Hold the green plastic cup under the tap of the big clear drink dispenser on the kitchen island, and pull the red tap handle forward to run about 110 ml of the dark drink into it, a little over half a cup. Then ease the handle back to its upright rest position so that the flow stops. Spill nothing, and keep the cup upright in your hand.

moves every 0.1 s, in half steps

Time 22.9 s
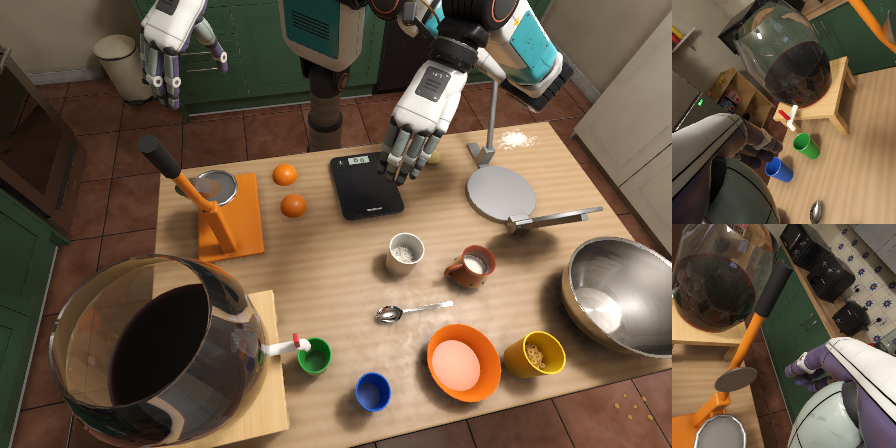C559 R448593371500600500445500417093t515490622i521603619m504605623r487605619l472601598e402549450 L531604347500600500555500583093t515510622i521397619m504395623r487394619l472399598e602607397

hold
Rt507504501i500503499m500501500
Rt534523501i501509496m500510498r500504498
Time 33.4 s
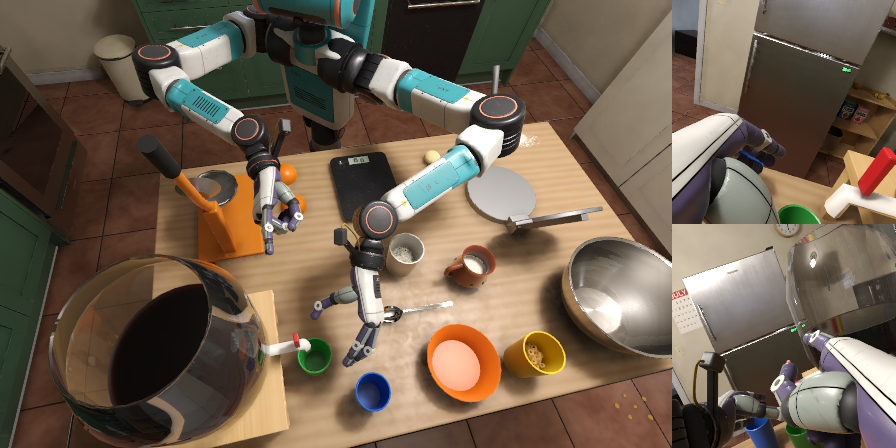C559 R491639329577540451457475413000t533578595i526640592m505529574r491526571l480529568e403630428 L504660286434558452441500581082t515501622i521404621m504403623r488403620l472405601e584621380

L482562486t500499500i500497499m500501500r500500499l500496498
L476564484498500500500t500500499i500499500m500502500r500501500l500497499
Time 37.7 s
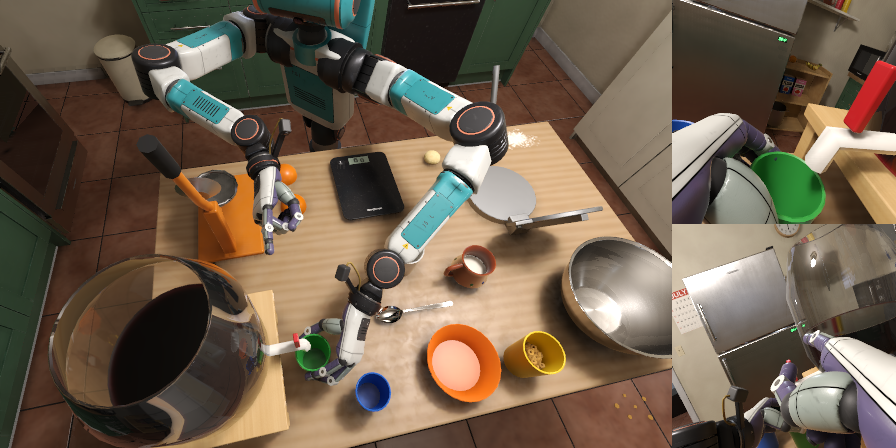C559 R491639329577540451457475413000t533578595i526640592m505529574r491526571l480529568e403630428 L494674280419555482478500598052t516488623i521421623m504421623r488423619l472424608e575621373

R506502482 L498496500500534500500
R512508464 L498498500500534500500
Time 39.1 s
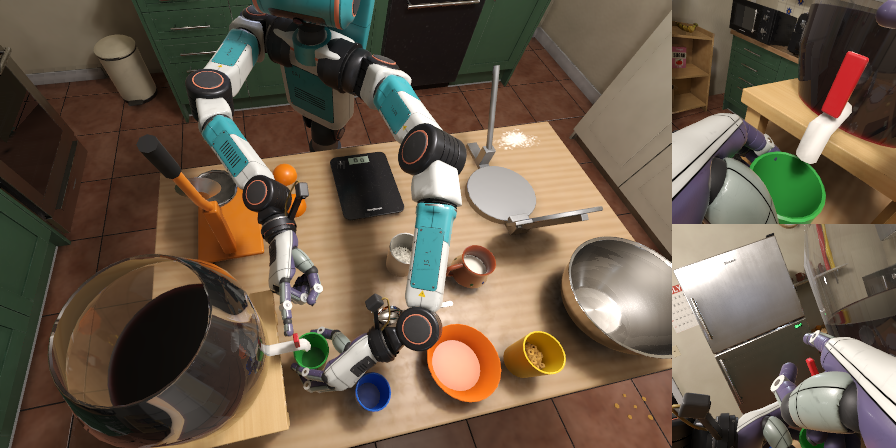C559 R501646299578539451457476413000t533578595i526640592m505529574r491526571l480529568e433636415 L493673282426558535543500590052t516488623i521421623m504421623r488423619l472424608e551624363

R500502500500502500500
R494512492504504500500e508506498
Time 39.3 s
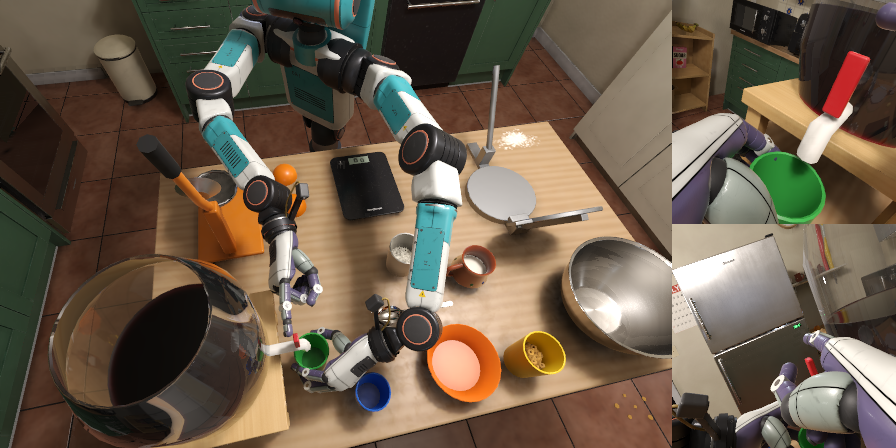C559 R500647299577539450456476413000t533578595i526640592m505529574r491526571l480529568e433637415 L493673282426558535543500590052t515488623i521421623m504421623r488423619l472424608e551624363

R490524484508504502500e520508494
R490534488508502502500e514516494
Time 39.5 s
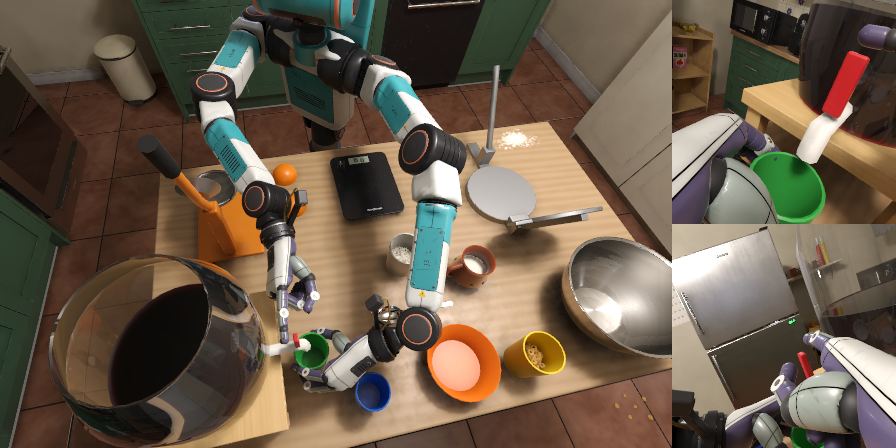C559 R499650297576542451455479413000t533578595i526640592m505529574r491526571l480529568e435637414 L493673281426558535543500590052t515488623i521421623m504421623r488423619l472424608e551624363

R498540498508500502500e504520500
R506526506506498502500e502514498
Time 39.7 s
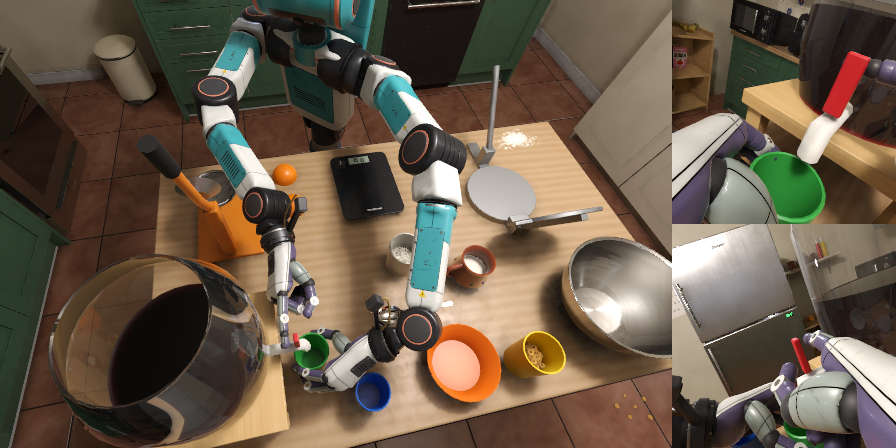C559 R499654297576544452456481412000t533578595i526640592m505529574r491526571l480529568e436640414 L493673281426558535543500590052t515488623i521421623m504421623r488423619l472424608e551624363

R516506508
R518496508500496500500
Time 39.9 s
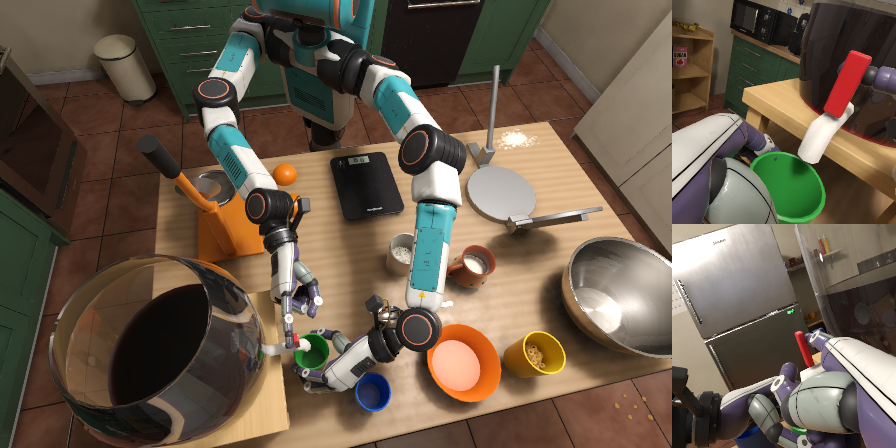C559 R501655298577544453457481412000t533578595i526640592m505529574r491526571l480529568e436640414 L493673281426558535543500590052t515488623i521421623m504421623r488423619l472424608e551624363

R518496508
R514498506500496500500i502500501
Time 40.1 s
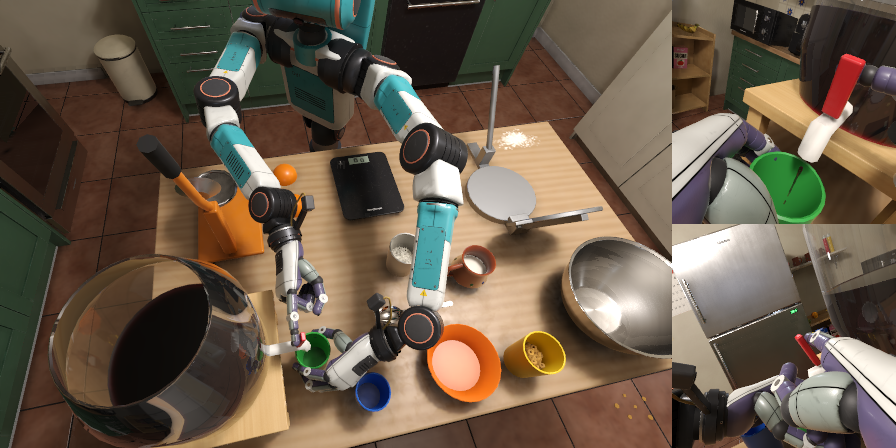C559 R503654298577544454458481411000t533578595i526641592m505529574r491526571l480529568e437640414 L493673282426558535542500591052t515488623i521421623m504421623r488423619l472424608e551624363

R512500504 L496500500
R510500504500496500500i503499501
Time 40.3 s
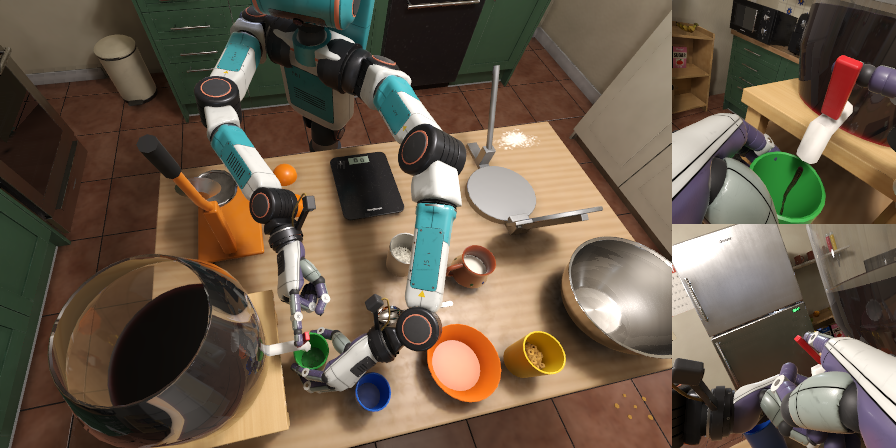C559 R504654299578544455459482411000t533578595i527641591m505529574r491526571l480529568e437640414 L493673282426558535543500590052t515488623i521421623m504421623r488423619l472424608e551624363

R512500506i502501498
R514486504498496500500
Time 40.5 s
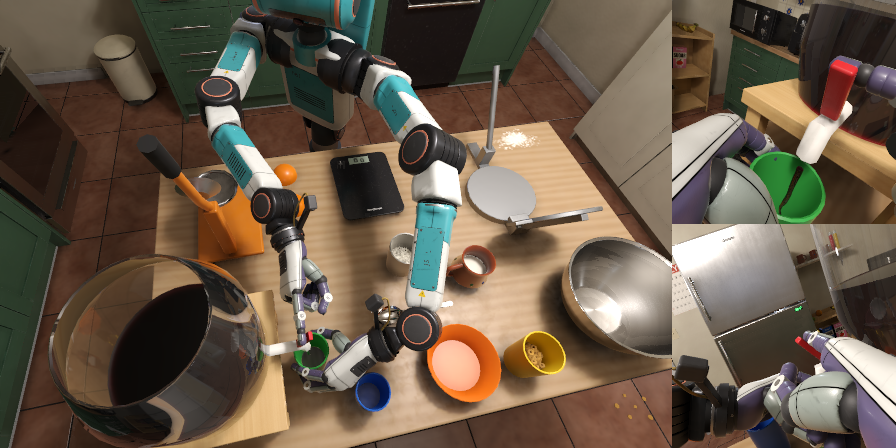C559 R505654299579544456460481410000t533578595i528642590m505529574r491526571l480529568e438640414 L493673282426558535543500590052t515488623i521421623m504421623r488423619l472424608e551624363

R518474506494496498500i500501498
R528478512496494498500i498501498
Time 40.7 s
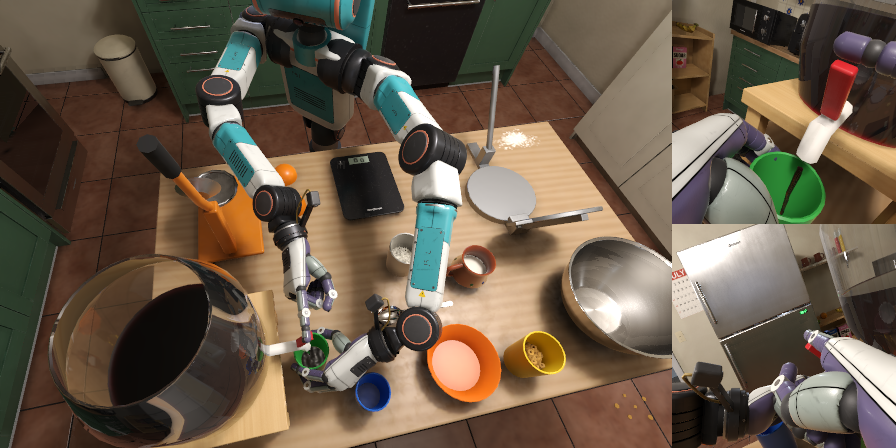C559 R508651300580542457462480410000t533578595i529642589m505529574r491526571l480529568e438639414 L493673282426558535543500590052t515488623i521421623m504421623r488423619l472424608e551624363

R530494516500492500500
R526512514502494502500i499500500
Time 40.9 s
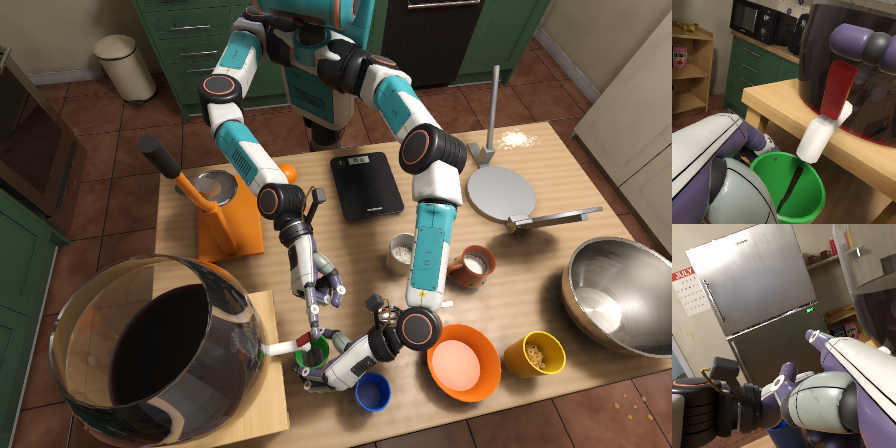C559 R510651301581542459464480409000t533578595i527643588m505529574r491526571l480529568e439638414 L493673282426558535543500590052t515488623i521421623m504421623r488423619l472424608e551624363

R516528508506496502500e506516500
R498534500508500502500i500499501e504520498
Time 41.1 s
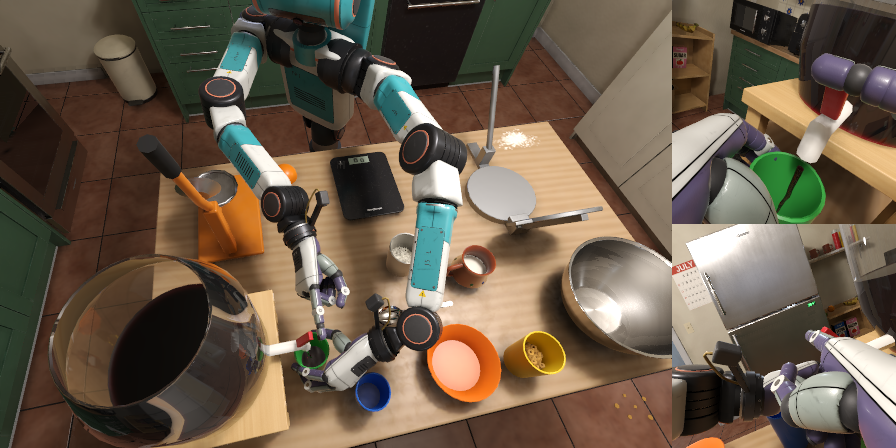C559 R512655302581544461465482408000t533578595i527643589m505529574r491526571l480529568e440640413 L493673282426558535543500590052t515488623i521421623m504421623r488423619l472424608e551624363

R484532494508504502500i500499501
R486520496i500498502
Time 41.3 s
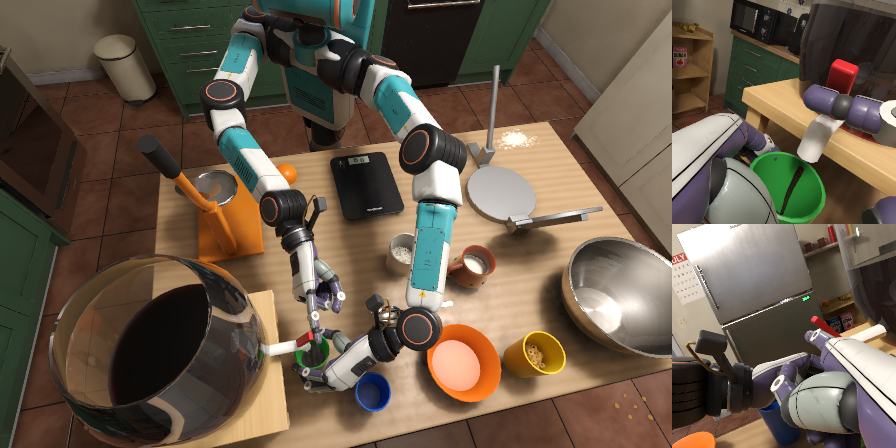C559 R510659301580546461464484408000t533578595i527642590m505529574r491526571l480529568e440641413 L493673282426558535543500590052t515488623i521421623m504421623r488423619l472424608e551624363

Ri500498503
R500498502
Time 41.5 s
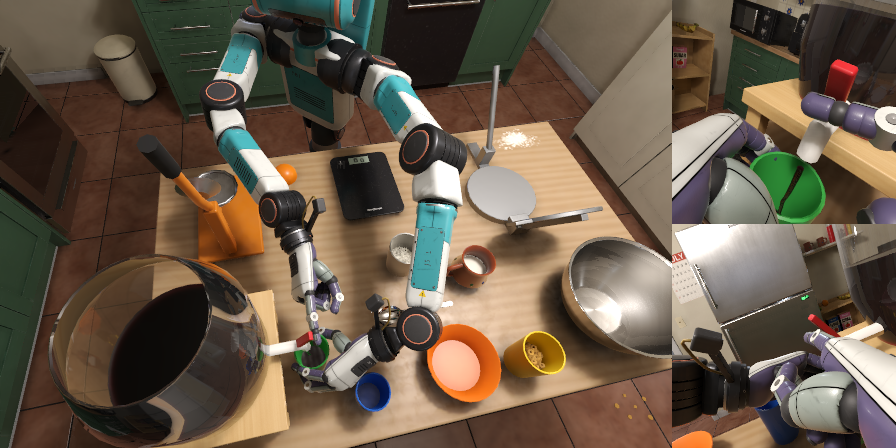C559 R510659301580546461464484408000t533578595i527641592m505529574r491526571l480529568e440642413 L493673282426558535543500590052t515488623i521421623m504421623r488423619l472424608e551624363

hold
Ri500501499
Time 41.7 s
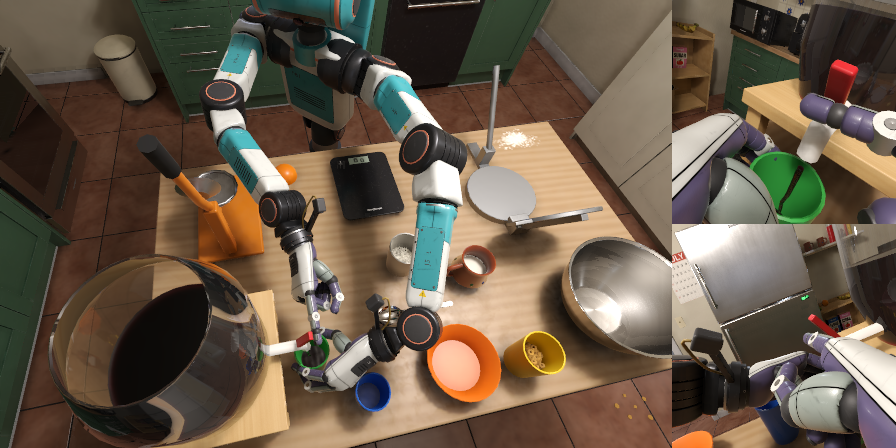C559 R510659301580546461464484408000t533578595i527640592m505529574r491526571l480529568e440642413 L493673282426558535543500590052t515488623i521421623m504421623r488423619l472424608e551624363

hold
Ri500501498
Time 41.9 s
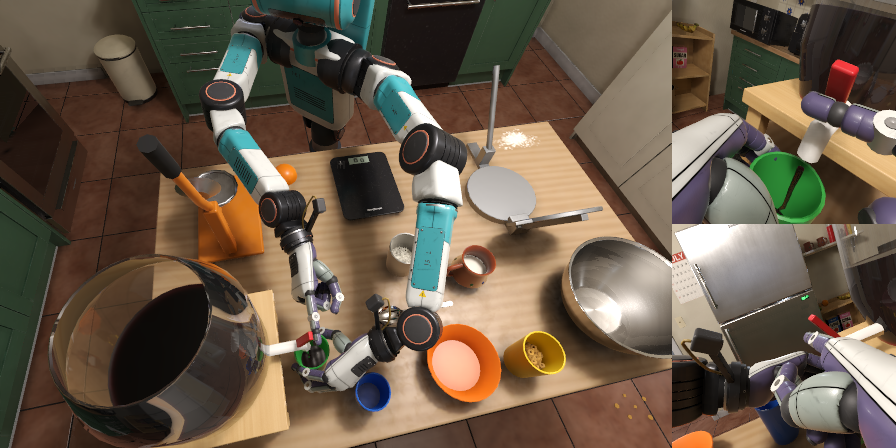C559 R510659301580546461464484408000t533578595i527641591m505529574r491526571l480529568e440642413 L493673281426558535543500590052t515488623i521421623m504421623r488423619l472424608e551624363

R500496502i500501498
R500496504
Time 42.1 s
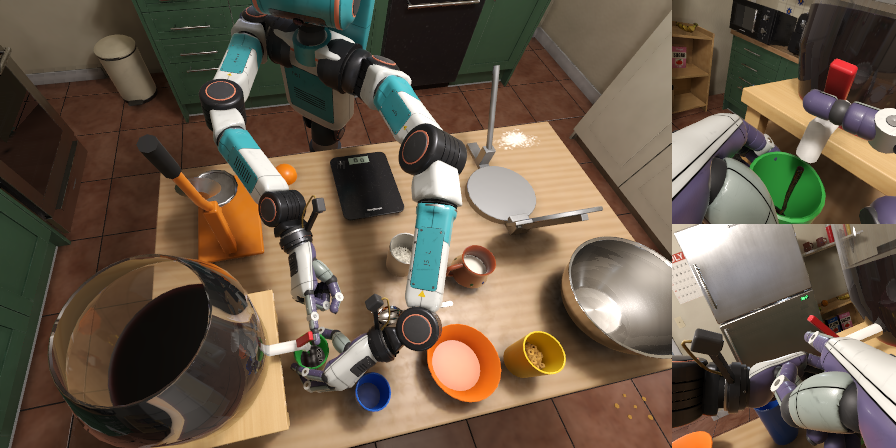C559 R510659301580546461464485408000t533578595i527642591m505529574r491526571l480529568e440642413 L493673282426558535543500590052t515488623i521421623m504421623r488423619l472424608e551624363

hold
R498500500 L500500500
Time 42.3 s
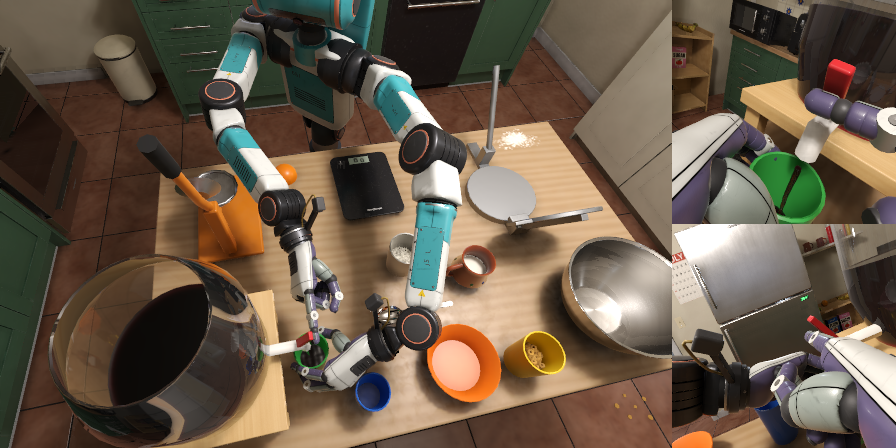C559 R510659301580546461464485408000t533578595i527642590m505529574r491526571l480529568e439642414 L493673282426558535543500590052t515488623i521421623m504421623r488423619l472424608e551624363

R502498500 L502498500
hold
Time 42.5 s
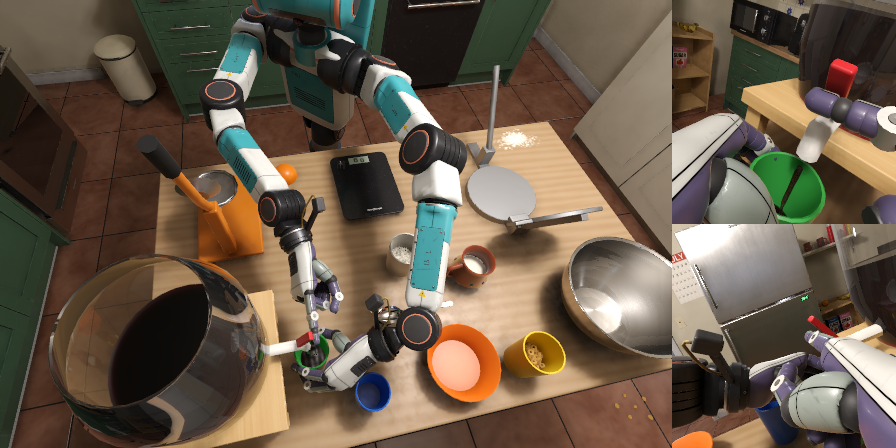C559 R510658301580546461464484408000t533578595i527642590m505529574r491526571l480529568e439641413 L493673282426558535543500590052t515488623i521421623m504421623r488423619l472424608e551624363

hold
hold
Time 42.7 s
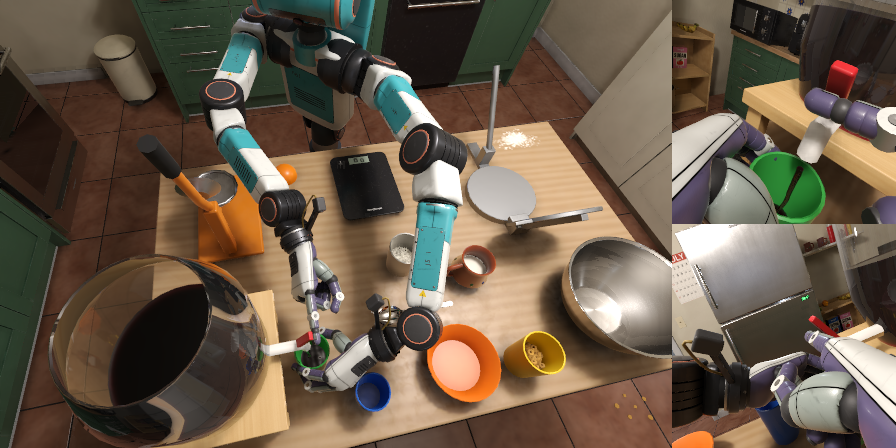C559 R510658301580546461464484408000t533578595i527642590m505529574r491526571l480529568e440641413 L493673282426558535543500590052t515488623i521421623m504421623r488423619l472424608e551624363

R498500502
hold
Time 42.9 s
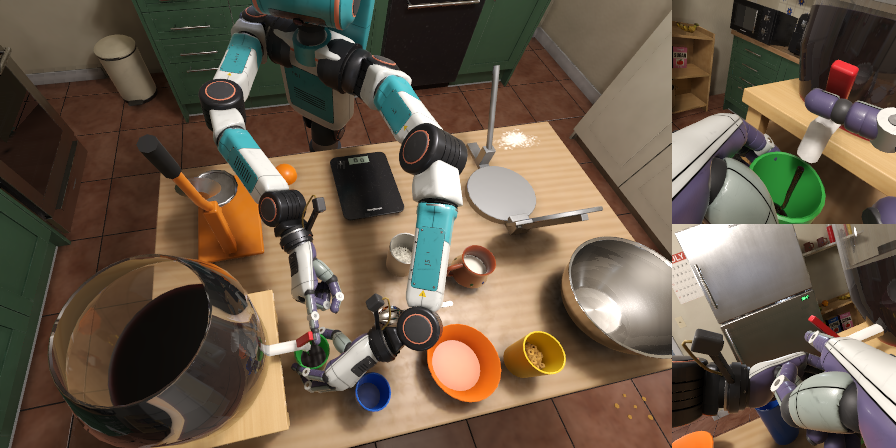C559 R510659301580546461464484408000t533578595i527642590m505529574r491526571l480529568e439641413 L493673282426558535543500590052t515488623i521421623m504421623r488423619l472424608e551624363

hold
hold
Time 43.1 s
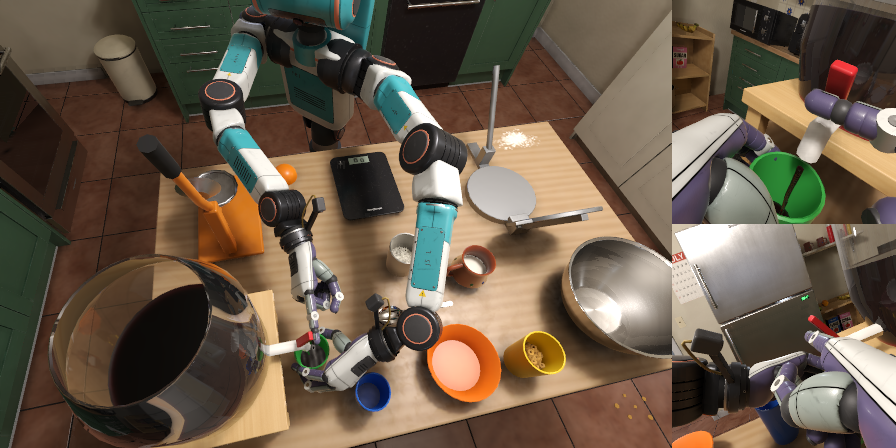C559 R510659301580546461464485408000t533578595i527642590m505529574r491526571l480529568e439642413 L493673282426558535543500590052t515488623i521421623m504421623r488423619l472424608e551624363

hold
hold
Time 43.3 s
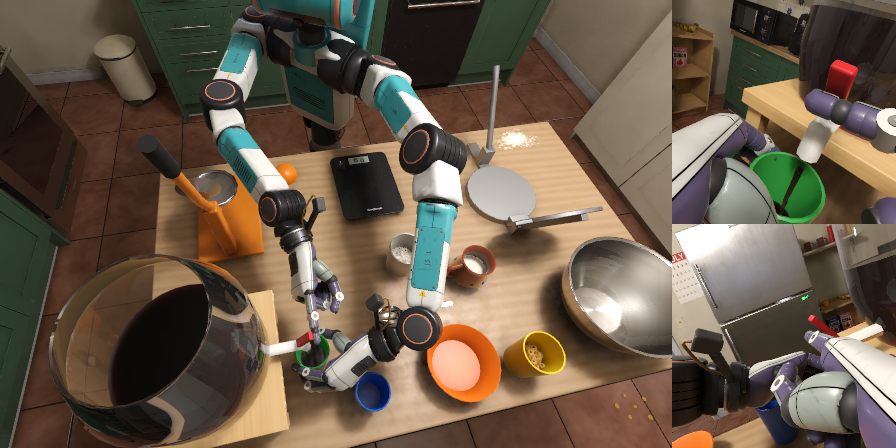C559 R510659301580546461464484408000t533578595i527642590m505529574r491526571l480529568e439642413 L493673282426558535543500590052t515488623i521421623m504421623r488423619l472424608e551624363

hold
hold
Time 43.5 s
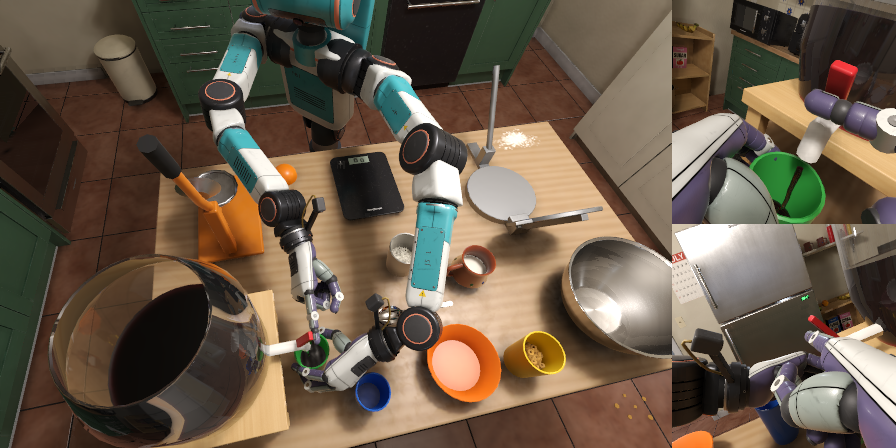C559 R510659301580546461464484408000t533578595i527642590m505529574r491526571l480529568e439642413 L493673282426558535543500590052t515488623i521421623m504421623r488423619l472424608e551624363

hold
hold
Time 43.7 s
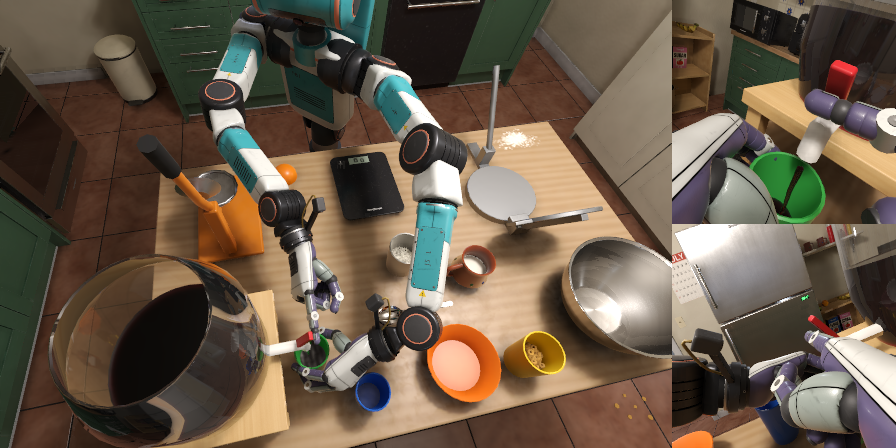C559 R510659301580546461464484408000t533578595i527642590m505529574r491526571l480529568e439642413 L493673282426558535543500590052t515488623i521421623m504421623r488422619l472424608e551624363

hold
hold
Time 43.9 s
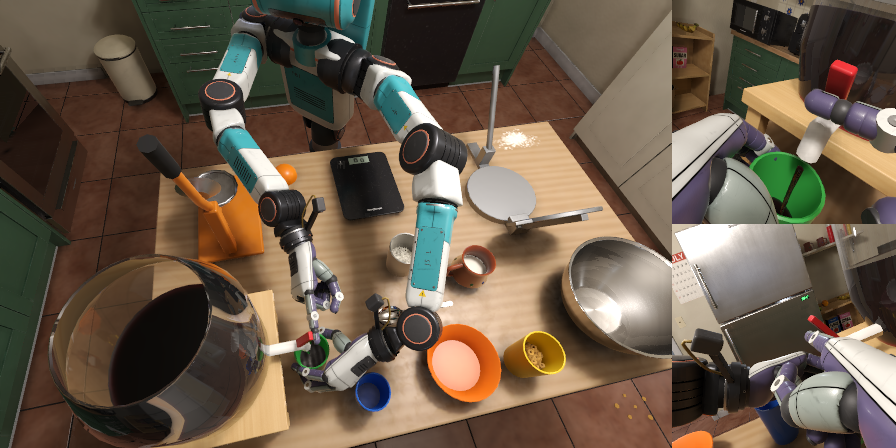C559 R510659301580546461464484408000t533578595i527642590m505529574r491526571l480529568e439642413 L493673282426558535543500590052t515488623i521421623m504421623r488422619l472424608e551624363

hold
hold
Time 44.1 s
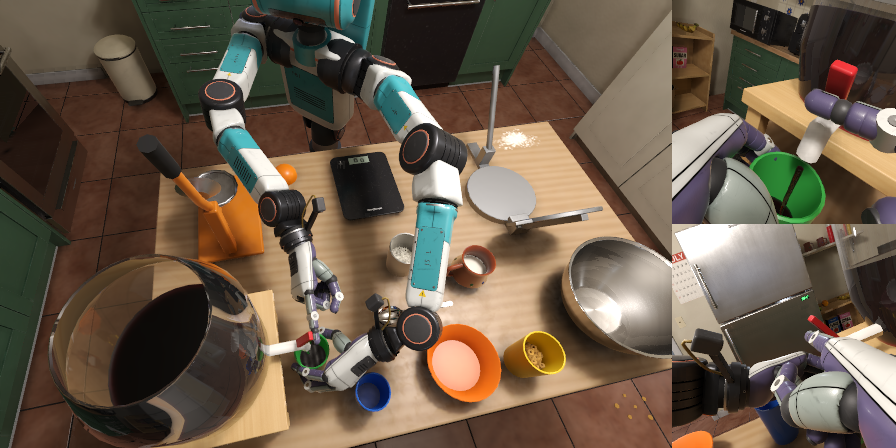C559 R510659301580546461464484408000t533578595i527642590m505529574r491526571l480529568e439642413 L493673282426558535543500590052t515488623i521421623m504421623r488422619l472424608e551624363

hold
hold
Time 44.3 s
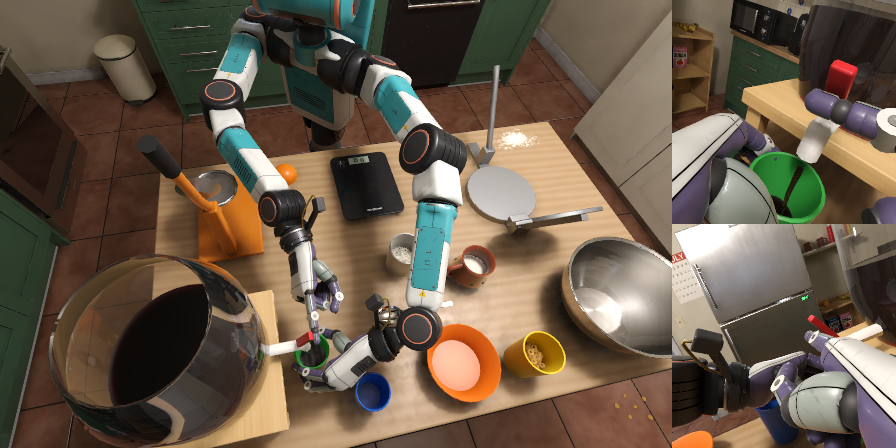C559 R510659301580546461464484408000t533578595i527642590m505529574r491526571l480529568e439642413 L493673282426558535543500590052t515488623i521421623m504421623r488422619l472424608e551624363

hold
hold
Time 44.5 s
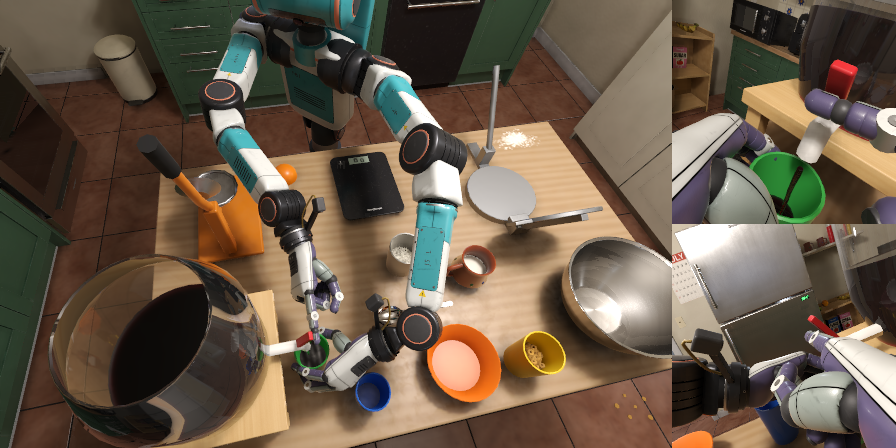C559 R510659301580546461464484408000t533578595i527642590m505529574r491526571l480529568e439642413 L493673282426558535543500590052t515488623i521421623m504421623r488422619l472424608e551624363

hold
hold
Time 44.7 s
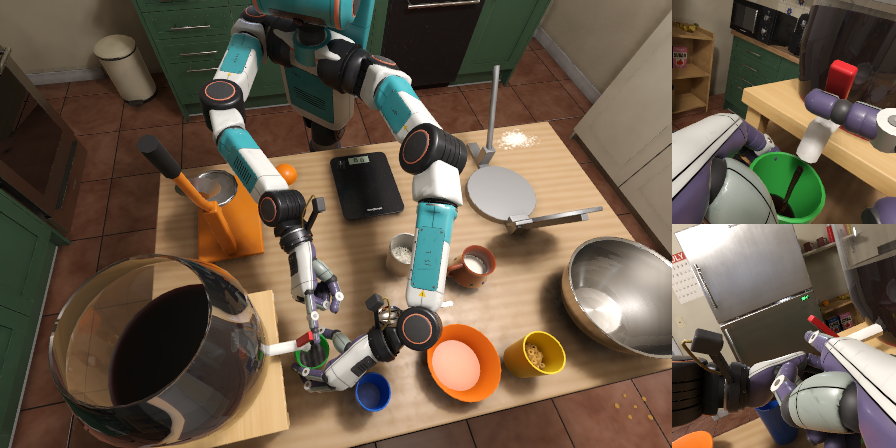C559 R510659301580546461464484408000t533578595i527642590m505529574r491526571l480529568e439642413 L493673282426558535543500590052t515488623i521421623m504421623r488422619l472424608e551624363

hold
hold
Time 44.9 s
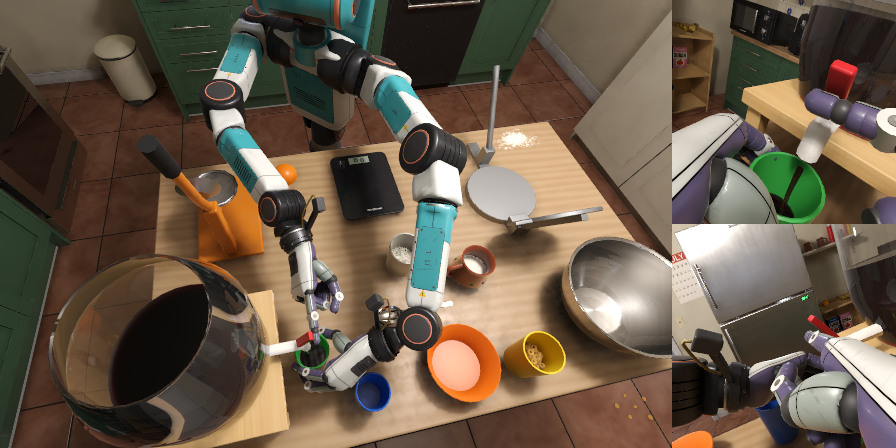C559 R510659301580546461464484408000t533578595i527642590m505529574r491526571l480529568e439642413 L493673282426558535543500590052t515488623i521421623m504421623r488422619l472424608e551624363

hold
hold
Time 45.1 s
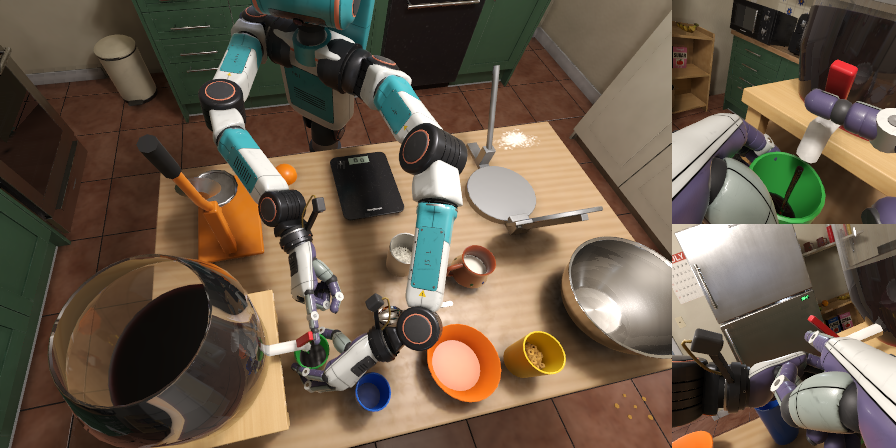C559 R510659301580546461464484408000t533578595i527642590m505529574r491526571l480529568e439642413 L493673282426558535543500590052t515488623i521421623m504421623r488422619l472424608e551624363

hold
hold
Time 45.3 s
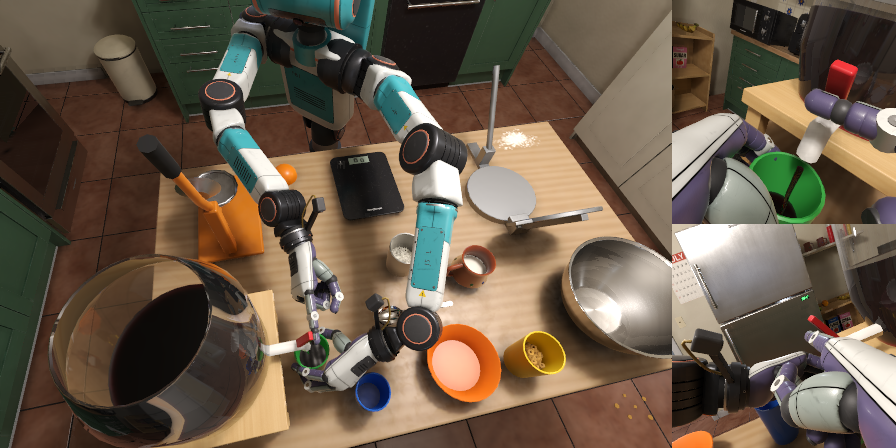C559 R510659301580546461464484408000t533578595i527642590m505529574r491526571l480529568e439642413 L493673282426558535543500590052t515488623i521421623m504421623r488422619l472424608e551624363

hold
hold
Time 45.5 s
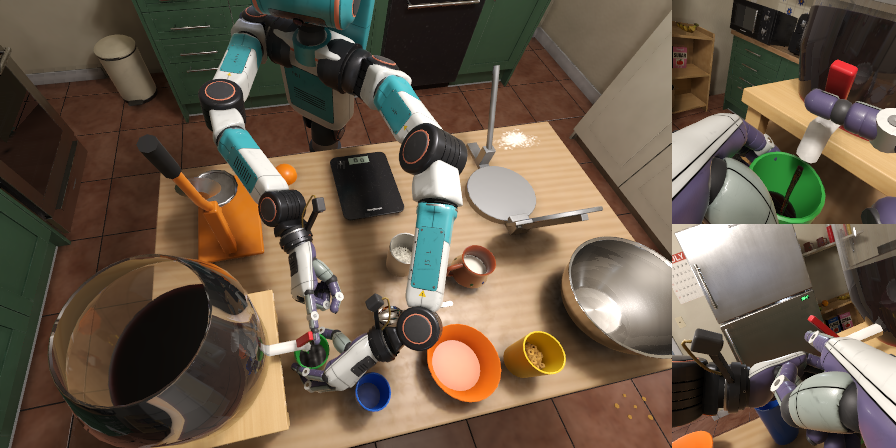C559 R510659301580546461464484408000t533578595i527642590m505529574r491526571l480529568e439642413 L493673282426558535543500590052t515488623i521421623m504421623r488422619l472424608e551624363

hold
hold
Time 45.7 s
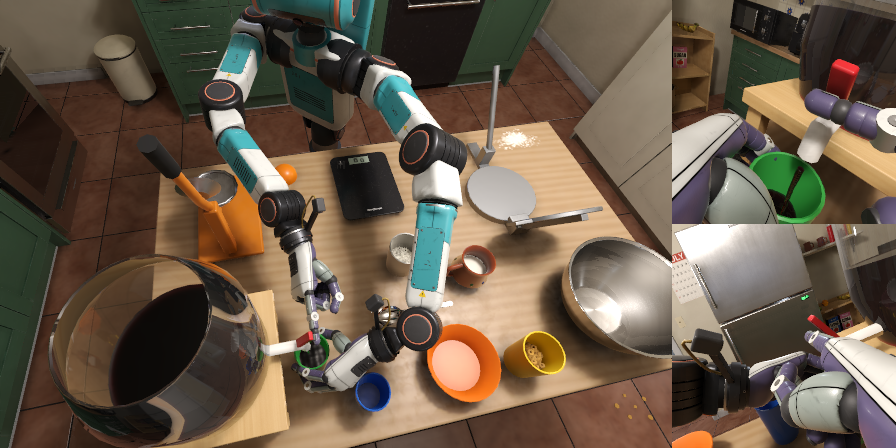C559 R510659301580546461464485408000t533578595i527642590m505529574r491526571l480529568e439642413 L493673282426558535543500590052t515488623i521421623m504421623r488422619l472424608e551624363

L500498502
R500498500
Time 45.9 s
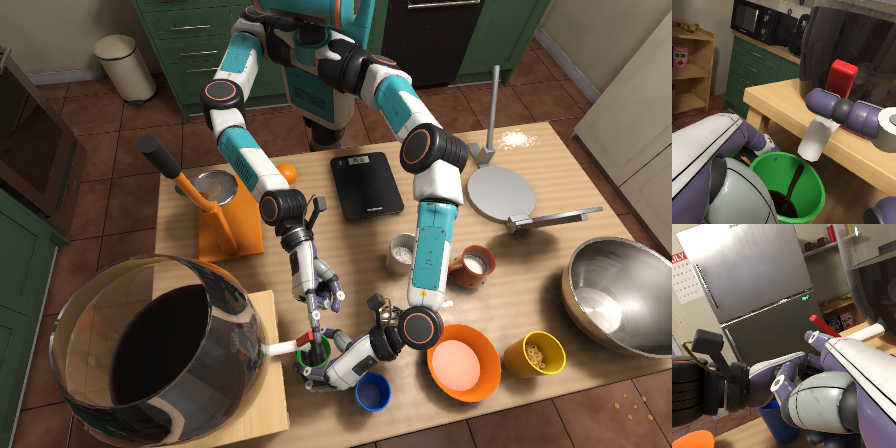C559 R510658301580546461464484408000t533578595i527642590m505529574r491526571l480529568e439642413 L493673282426558535543500590052t515488623i521421623m504421623r488422619l472424608e551624363

R496500498
hold
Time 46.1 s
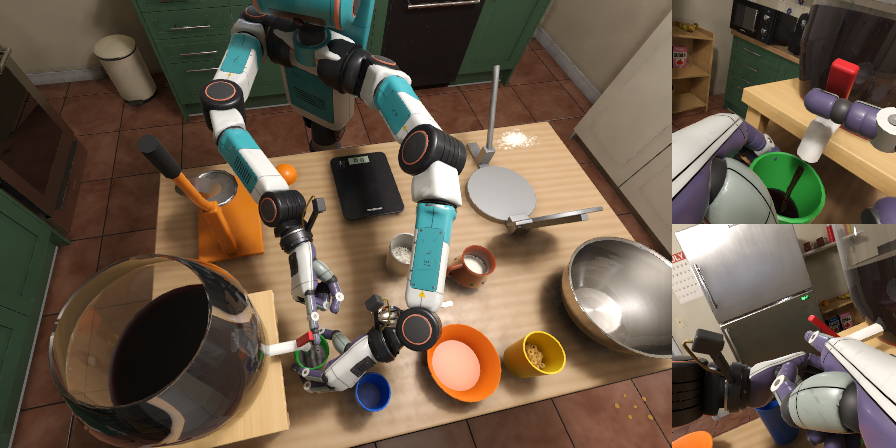C559 R510659301580546461464484408000t533578595i527642590m505529574r491526571l480529568e440642413 L493673281426558535543500590052t515488623i521421623m504421623r488422619l472424608e551624363

hold
hold
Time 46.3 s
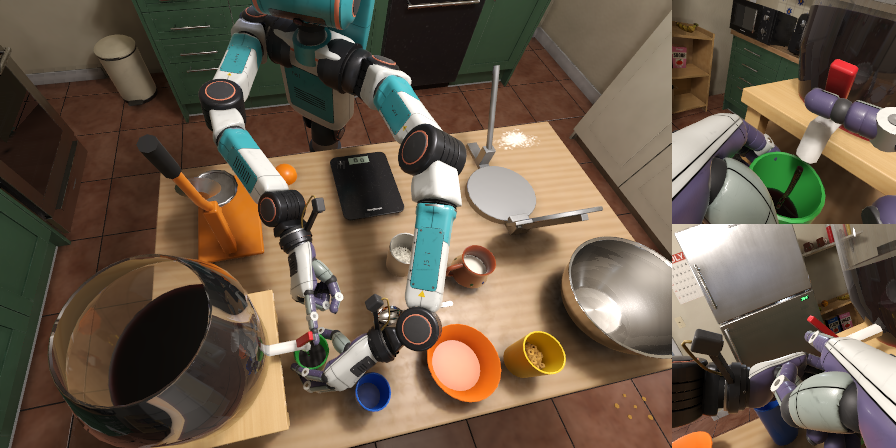C559 R510659301580546461464484408000t533578595i527642590m505529574r491526571l480529568e439642413 L493673282426558535543500590052t515488623i521421623m504421623r488422619l472424608e551624363

hold
R504498502 L504498502
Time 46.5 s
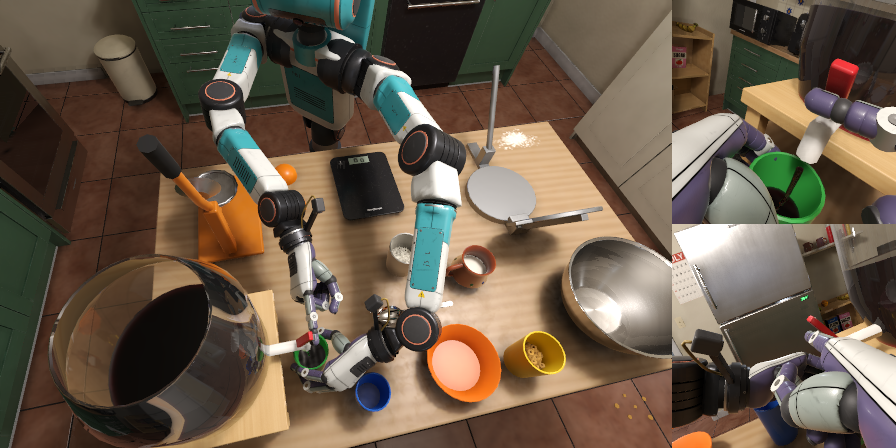C559 R509659301580546461464484408000t533578595i527642590m505529574r491526571l480529568e439642413 L493673281426558535543500590052t515488623i521421623m504421623r488422619l472424608e551624363

Lt500489498i499507500
R502498502
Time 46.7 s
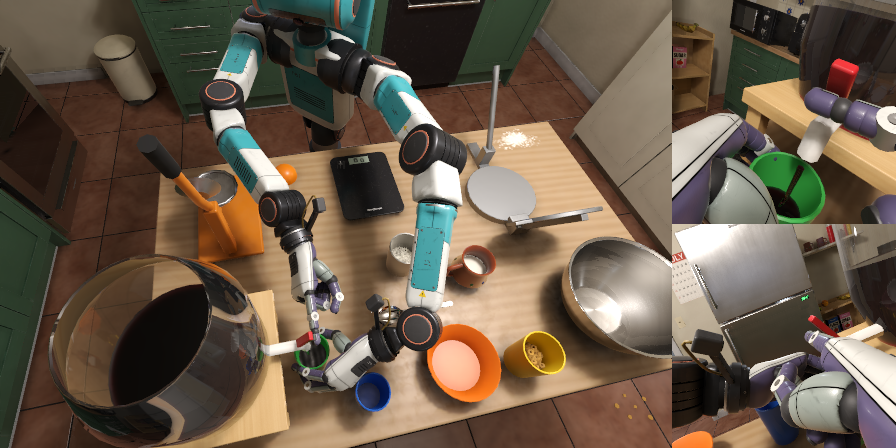C559 R510659301580546461464484408000t533578595i527642590m505529574r491526571l480529568e440642413 L493673282426558535543500590052t515488623i521420623m504421623r488422619l472424608e551624363

hold
hold
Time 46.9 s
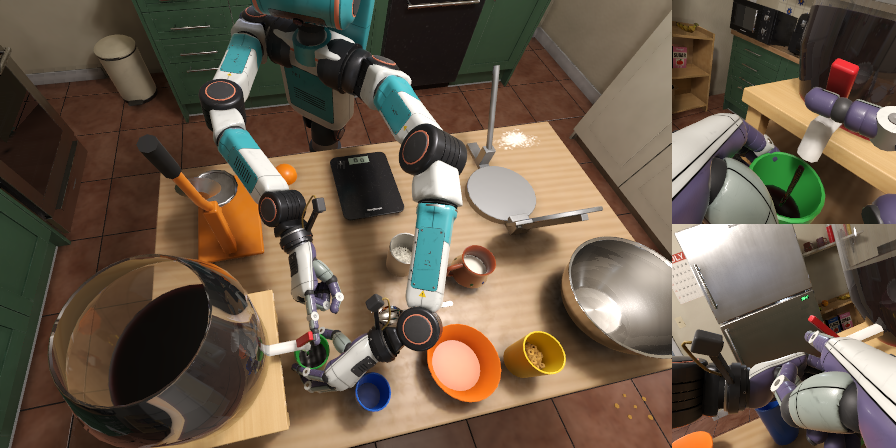C559 R510659301580546461464484408000t533578595i527642590m505529574r491526571l480529568e440642413 L493674282426558535543500590053t515488623i520420623m504421623r488422619l472424608e551624363

R500498502
hold
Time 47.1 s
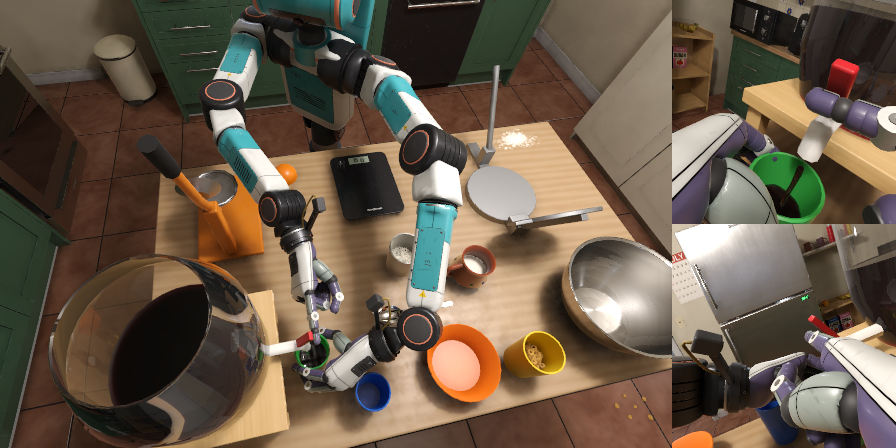C559 R510659301580546461464484408000t533578595i527642590m505529574r491526571l480529568e439642413 L493673282426558535543500590053t515488623i520420623m504421623r488422619l472424608e551624363

hold
hold
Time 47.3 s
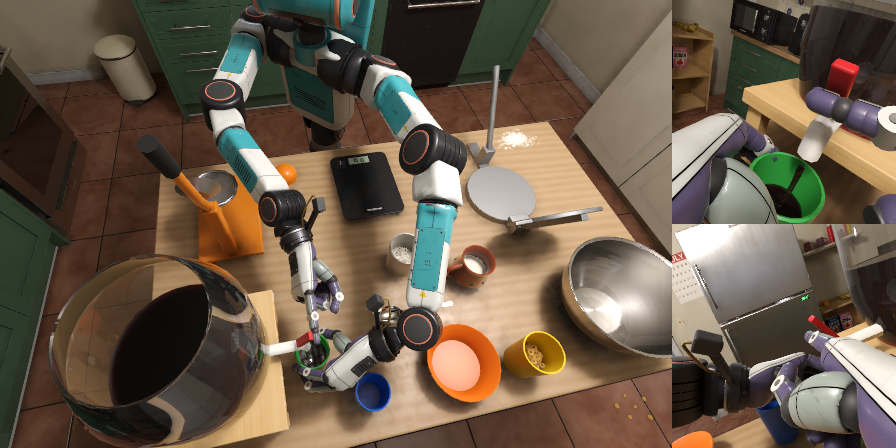C559 R510659301580546461464484408000t533578595i527642590m505529574r491526571l480529568e439642413 L493673282426558535543500590053t515488623i520420623m504421623r488422619l472424608e551624363

hold
hold
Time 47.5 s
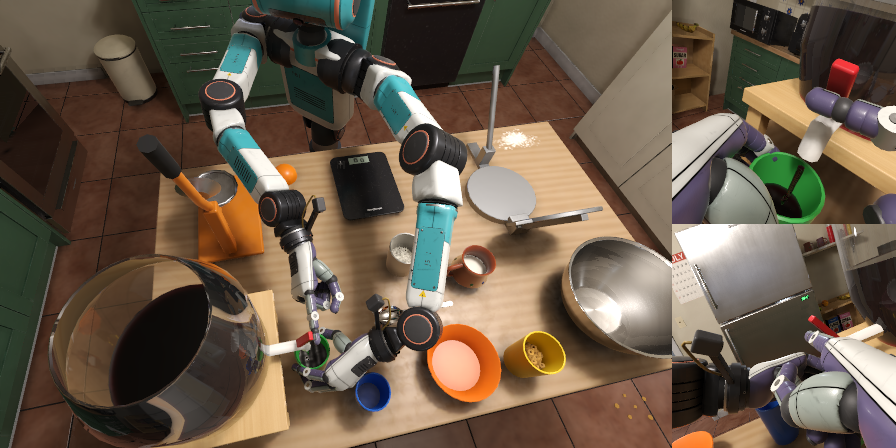C559 R510658301580546461464484408000t533578595i527642590m505529574r491526571l480529568e439642413 L493673282426558535543500590053t515488623i520420623m504421623r488422619l472424608e551624363

hold
hold
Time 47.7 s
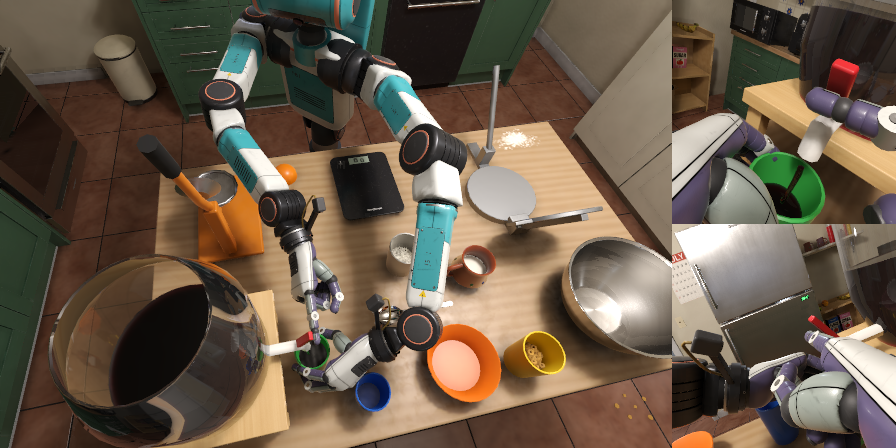C559 R510658301580546461464484408000t533578595i527642590m505529574r491526571l480529568e439642413 L493673282426558535543500590053t515488623i520420623m504421623r488422619l472424608e551624363

hold
hold
